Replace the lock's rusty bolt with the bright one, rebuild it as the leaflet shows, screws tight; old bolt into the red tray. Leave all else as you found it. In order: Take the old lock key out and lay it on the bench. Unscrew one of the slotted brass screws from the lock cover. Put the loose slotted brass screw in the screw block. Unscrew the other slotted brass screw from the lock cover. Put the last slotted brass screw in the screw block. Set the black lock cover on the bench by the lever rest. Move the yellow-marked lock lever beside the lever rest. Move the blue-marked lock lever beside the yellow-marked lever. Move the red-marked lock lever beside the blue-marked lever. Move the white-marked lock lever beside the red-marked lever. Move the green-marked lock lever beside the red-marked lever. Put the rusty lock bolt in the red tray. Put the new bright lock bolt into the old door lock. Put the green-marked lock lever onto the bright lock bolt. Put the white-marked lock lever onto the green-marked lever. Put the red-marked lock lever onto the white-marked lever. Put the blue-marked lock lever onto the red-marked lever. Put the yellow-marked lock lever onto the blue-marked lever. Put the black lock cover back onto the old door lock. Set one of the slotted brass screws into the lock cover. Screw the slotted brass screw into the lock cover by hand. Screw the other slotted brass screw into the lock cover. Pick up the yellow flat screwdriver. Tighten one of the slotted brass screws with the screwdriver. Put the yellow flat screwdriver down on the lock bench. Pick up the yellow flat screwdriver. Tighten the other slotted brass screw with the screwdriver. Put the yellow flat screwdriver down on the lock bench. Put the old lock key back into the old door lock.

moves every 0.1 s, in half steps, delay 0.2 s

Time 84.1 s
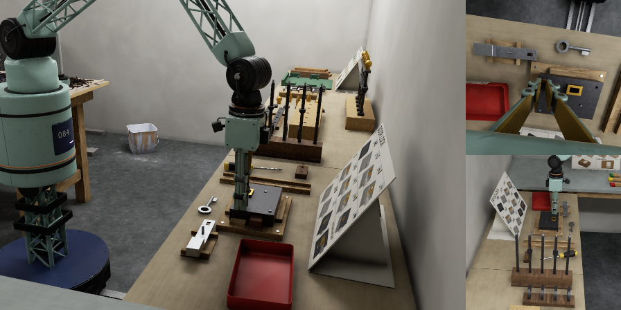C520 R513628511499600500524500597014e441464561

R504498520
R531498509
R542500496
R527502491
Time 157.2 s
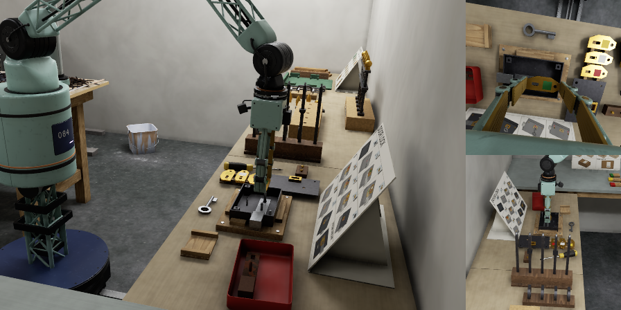C520 R529622534499600502523499597090e449463575

R500514498
R500508500
hold
R500500502
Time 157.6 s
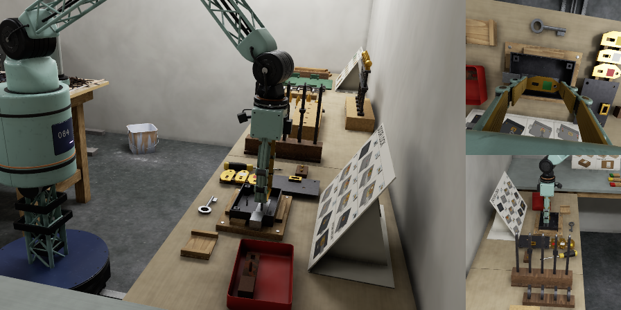C520 R530626529500600500523500597090e450466572

hold
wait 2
R500502500
R500504500
R500506500
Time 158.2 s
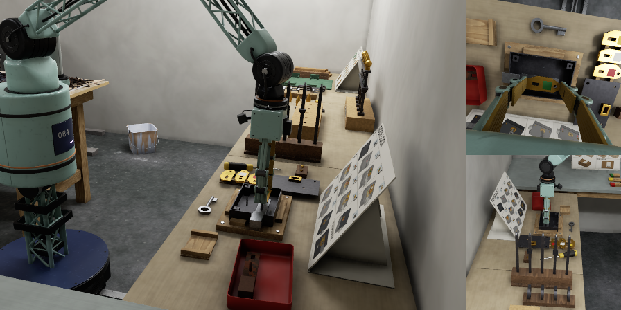C520 R530627529500600500523500597090e450467572

R500508502
R500510502
R500512500
R500510500
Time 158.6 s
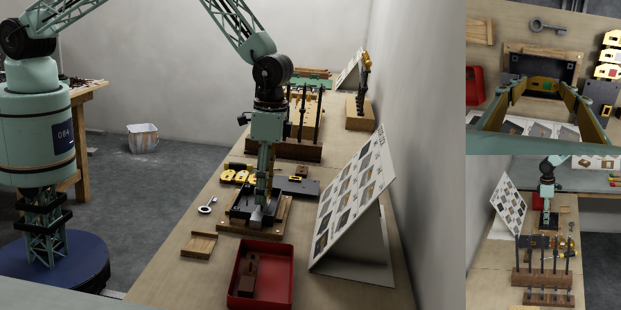C520 R530629529500600500523500597090e451467572

R500510500
R500510500
R502510500
R502508500
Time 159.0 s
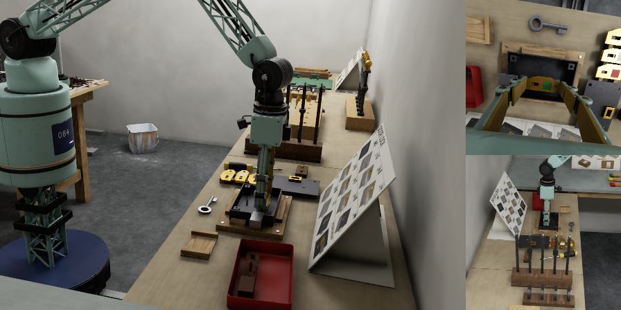C520 R530631529500600500523500597090e452469572

R500508500
R500510500
R500510500
R500510500
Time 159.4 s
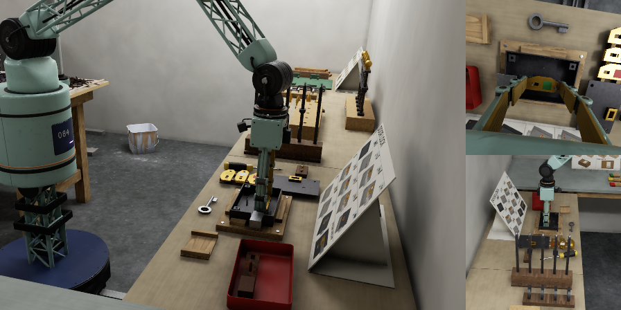C520 R530633529500600500523500597090e452470571

R500510500
R500508500
R500506500
hold
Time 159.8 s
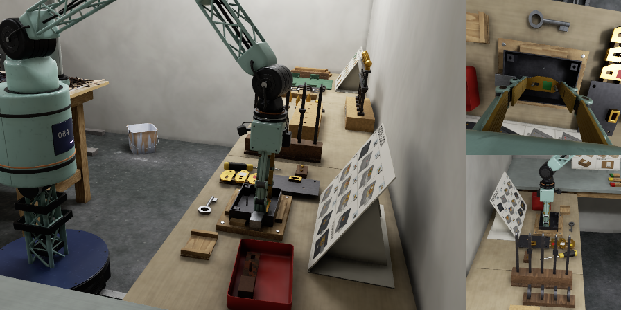C520 R530635529500600500523500597090e453472571

hold
R500500500500500500500
hold
hold
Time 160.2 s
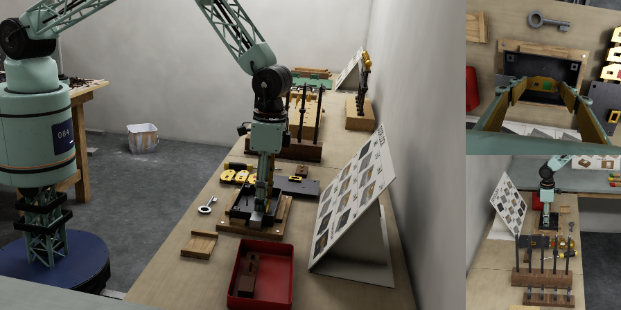C520 R530635529500600500523500597090e453472571

hold
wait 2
R498500500500500500513
hold
hold
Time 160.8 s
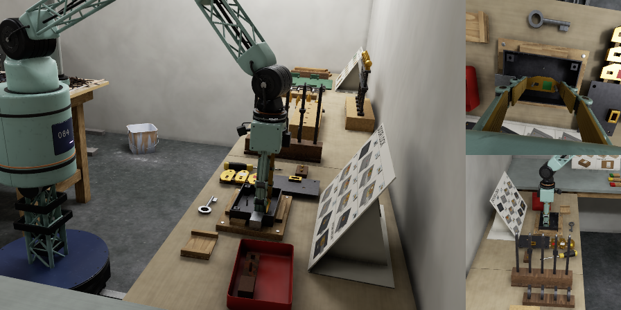C520 R530635529500600500523500597090e453472571

hold
R500490500
R500474500
R499450508
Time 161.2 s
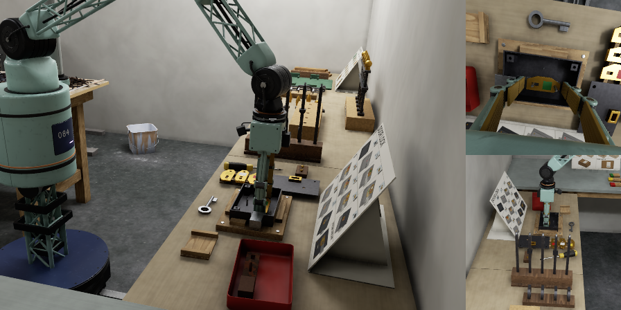C520 R530635529500600500523500597103e453472571

R496426523
R487432550
R480464582
R475494605
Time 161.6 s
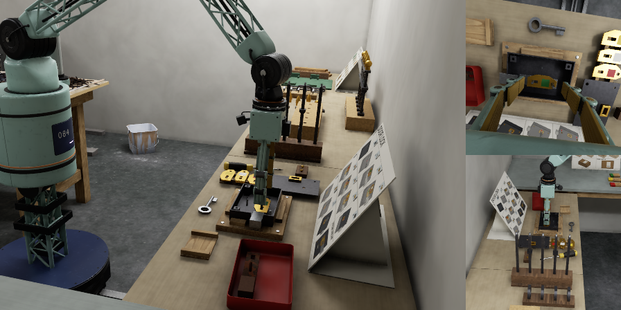C520 R529626531501600500523500597103e450464574

R471500612
R471498612
R473500611
R473506611
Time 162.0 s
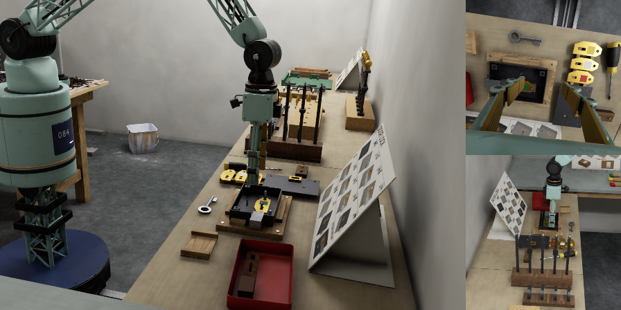C520 R524621551501600499524501597103e448452586

R473514607
R477532589
R484554560
R491562531
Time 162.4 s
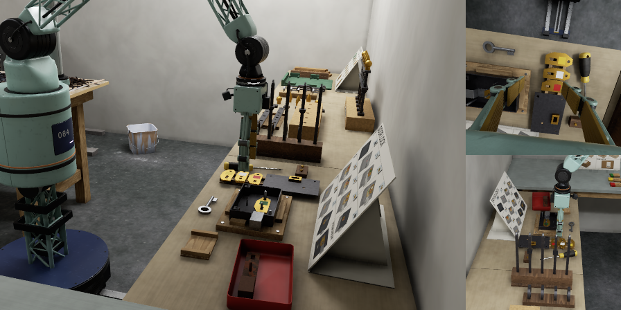C520 R518622575501600499523501597103e448445600

R497556512
R500538502
R500524498
R500510498
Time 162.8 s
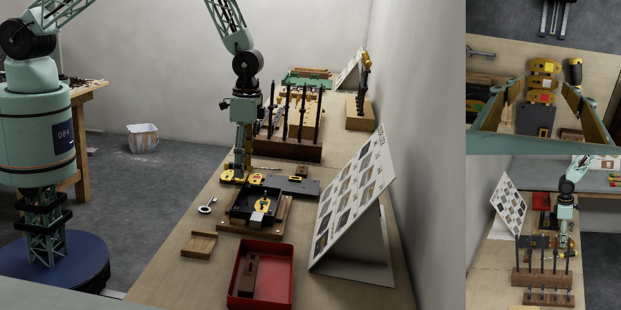C520 R516634584500600499523501597103e453451603

R500502500
hold
hold
hold
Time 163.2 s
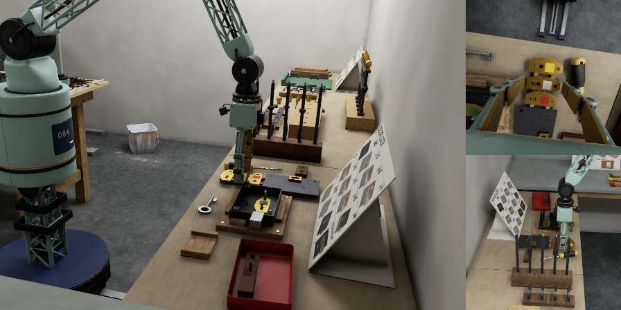C520 R516637584500600500523500597103e454453602

R500500500500500500475
hold
hold
hold
hold
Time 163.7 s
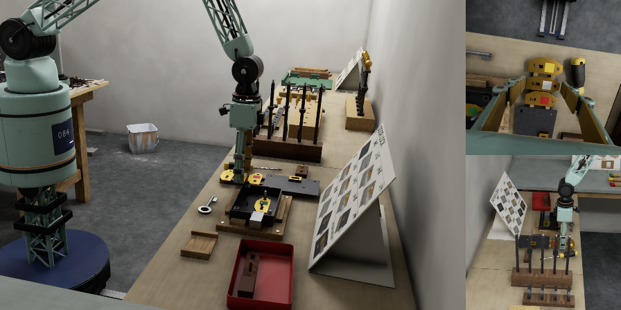C520 R516637584500600500523500597091e454453602

hold
R500492500
R500478500
R503452490
R507428473
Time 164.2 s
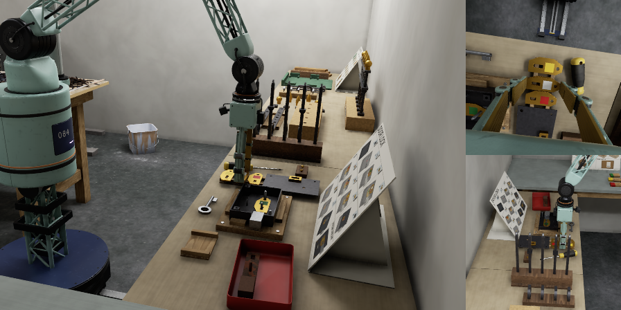C520 R516636584500600500523500597090e454453602

R513430448
R520454421
R524482403
R525496395
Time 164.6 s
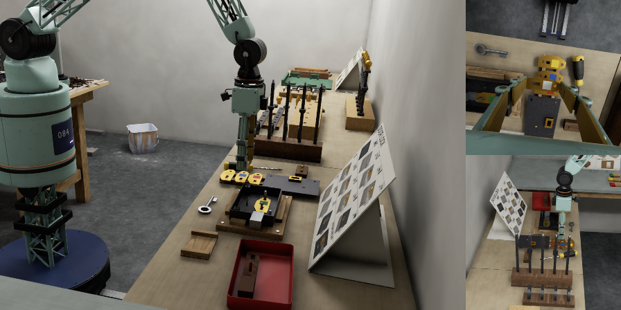C520 R518622576500600500523500597090e448446600

R527500393
R527502393
R527502395
R527502395
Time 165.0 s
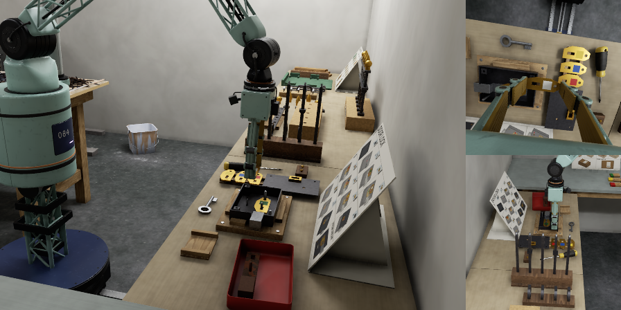C520 R524621553499600502523499597090e448452588

R523508409
R517520432
R510524457
R504522481
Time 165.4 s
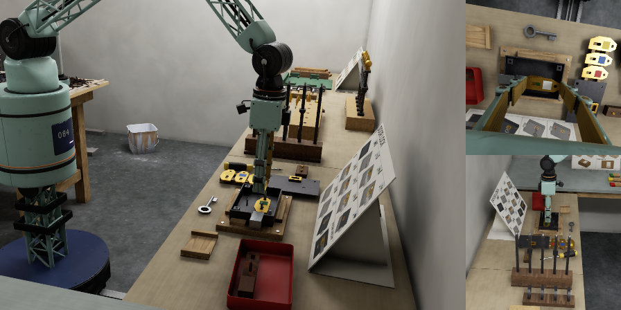C520 R529622533499600502523498597090e449462575

R502516496
R502510500
hold
hold
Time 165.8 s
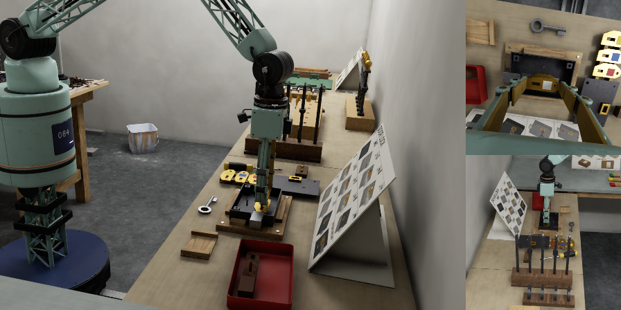C520 R530626529500600500523500597090e450466572

hold
R498502502
R498504502
R500506502
R500508502
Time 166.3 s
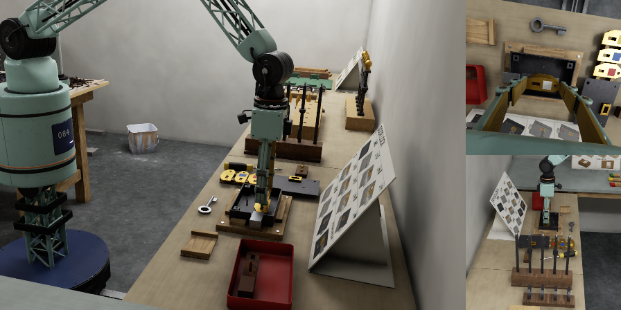C520 R530627529500600500523500597090e450467572

R500510502
R500512500
R500512500
R500510500
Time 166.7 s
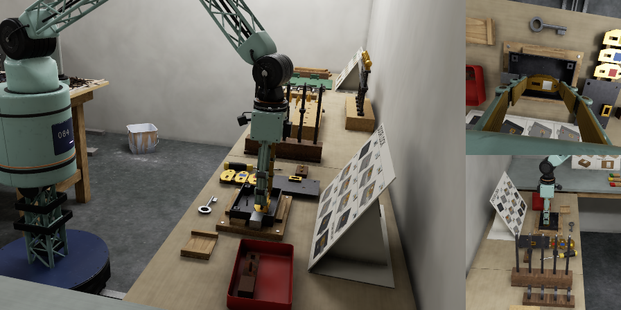C520 R530629529500600500523500597090e451467572

R500510500
R500510500
R500510500
R500508500
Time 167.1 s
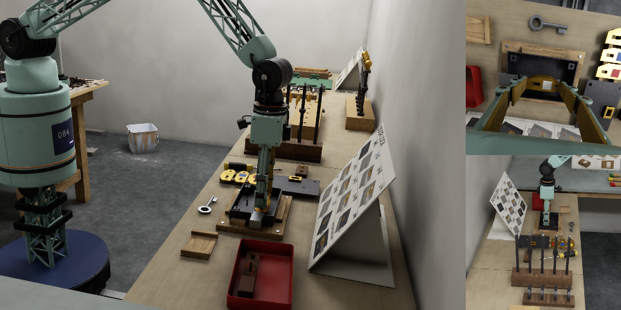C520 R530631529500600500523500597090e452469572

R500510500
R500510500
R500508500
R500506502
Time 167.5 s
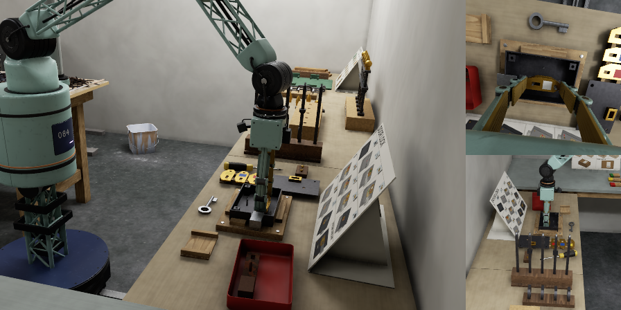C520 R530633529500600500523500597090e452471571

hold
hold
R500502500502500500513
hold
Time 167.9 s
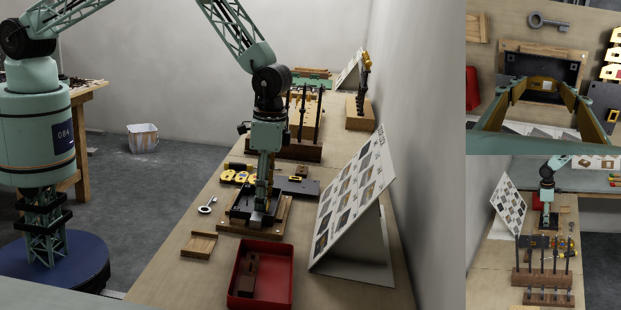C520 R530635529500600500523500597090e453471571

R500502500500500500500
hold
R500496500
R500484500
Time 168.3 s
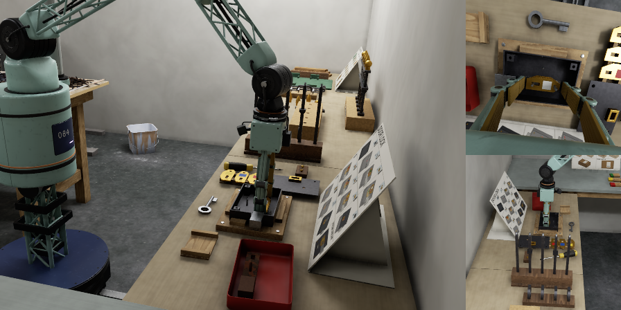C520 R530635529500600500523500597103e453472571

R498466502
R499440514
R499426532
R497448567
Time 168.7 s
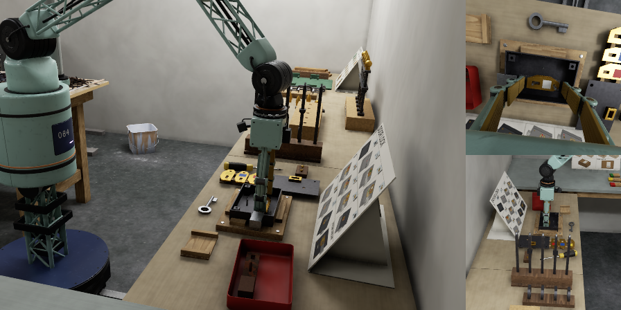C520 R530632529500600500523500597103e452469572

R496480595
R497500609
R496500611
R496500611
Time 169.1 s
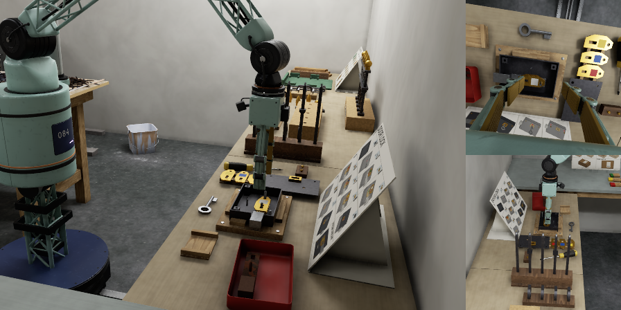C520 R529621542501600500524500597103e449458581

R495504609
R497516601
R497532589
R497552563
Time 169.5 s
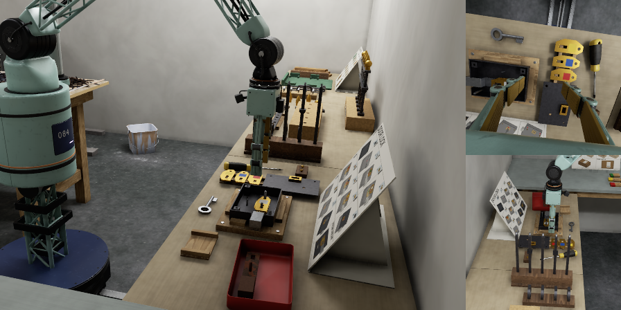C520 R528621566501600499523501597103e451452595

R498562536
R499558514
R500544504
R500526500
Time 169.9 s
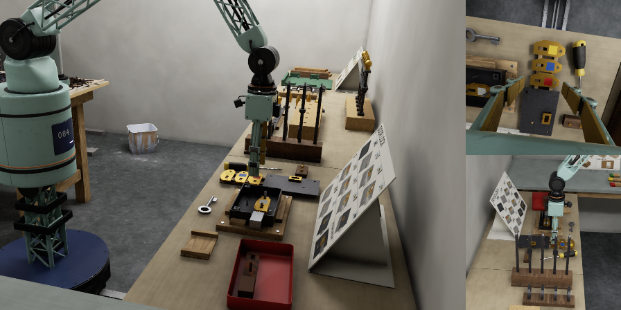C520 R528631580500600499523501597103e456455602

R500516500
hold
hold
hold
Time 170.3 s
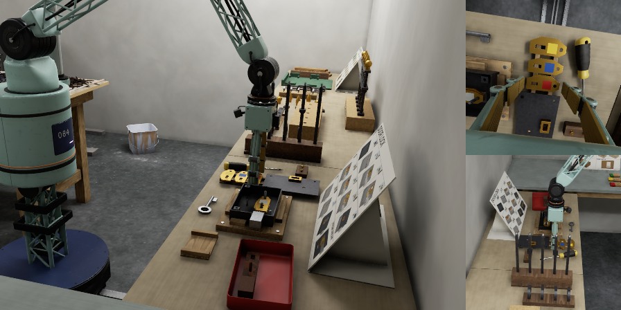C520 R528638581500600500523500597103e459460601

hold
R498500500500498500475
hold
R500500500500500500500
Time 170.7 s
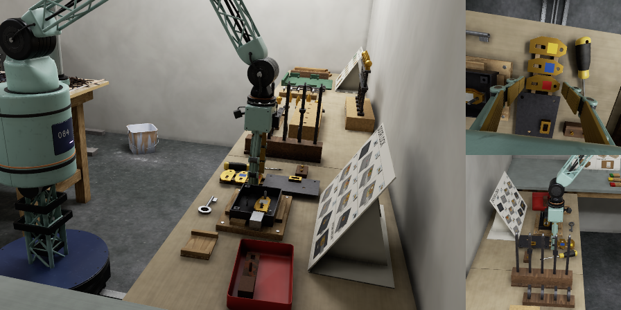C520 R528638581500600500523500597103e459460601

hold
hold
hold
R500498500
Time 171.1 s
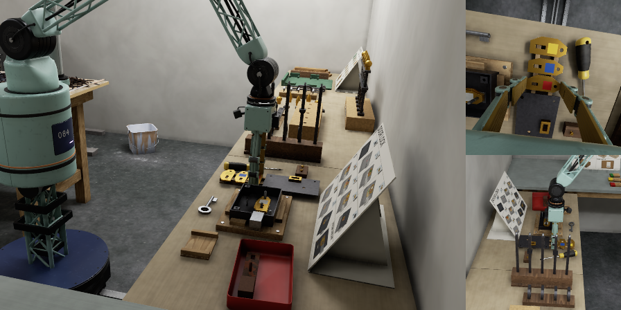C520 R528638581500600500523500597090e458460601

R500486500
R500468496
R501442486
R503426468
R504432439
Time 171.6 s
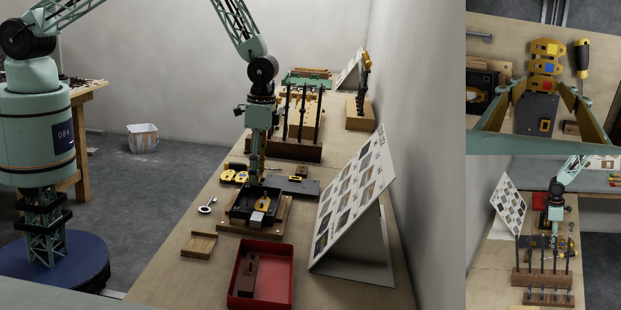C520 R528635581500600500523500597090e457458602

R503458415
R506484401
R505494397
R505500397
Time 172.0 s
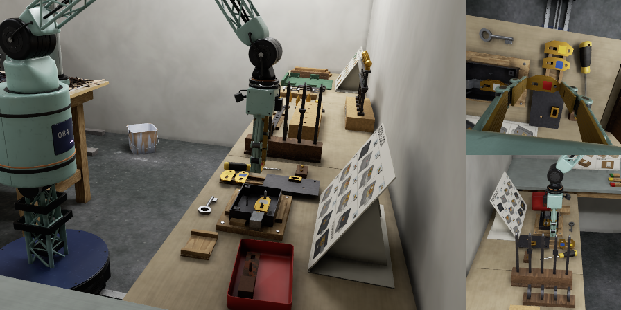C520 R528622569500600500523500597090e451452596

R503502397
R503502397
R504502401
R502514423
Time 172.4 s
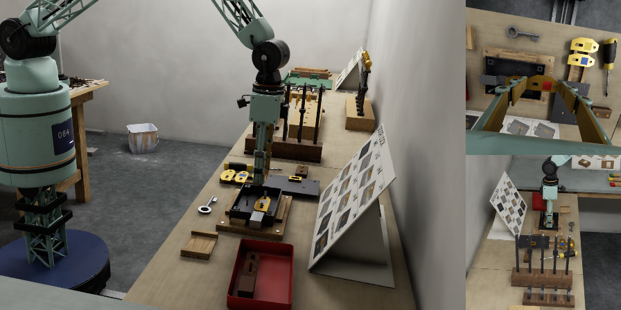C520 R529621547499600502523499597090e450458582

R503524451
R502524478
R501518492
R500510500
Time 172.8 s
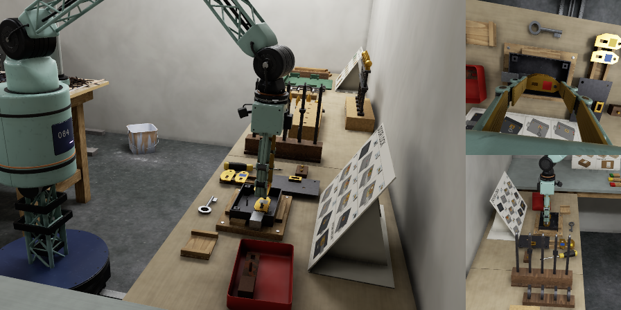C520 R530624530500600502523498597090e450465572

R500506502
hold
hold
R500500500500502500500
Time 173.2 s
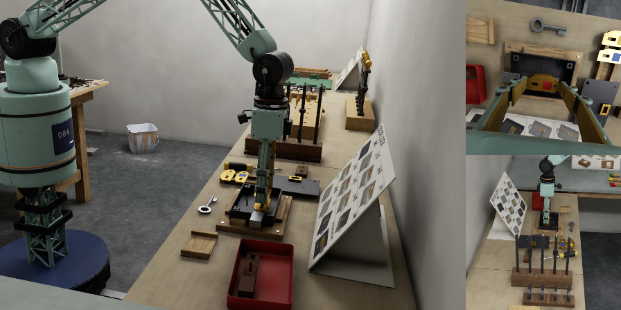C520 R530627529500600500523500597090e450467572

R500502500
R498506500
R498508500
R498510500
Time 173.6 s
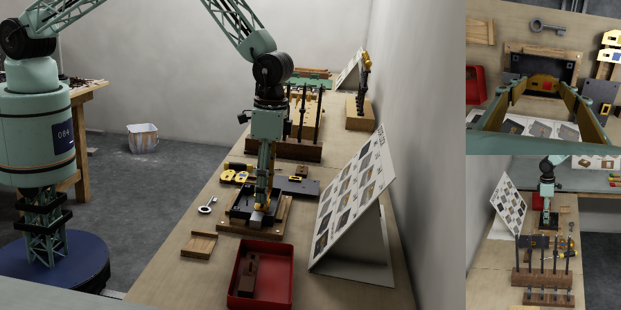C520 R530627529500600500524500597090e450467572

R500510500
R500512500
R500510500
R500510500
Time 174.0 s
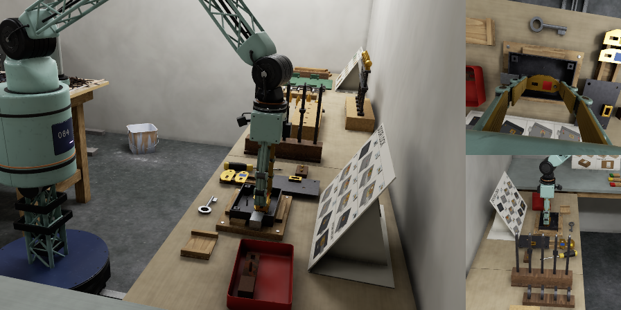C520 R530629529500600500524500597090e451468572

R500510500
R500510500
R500510500
R500508500
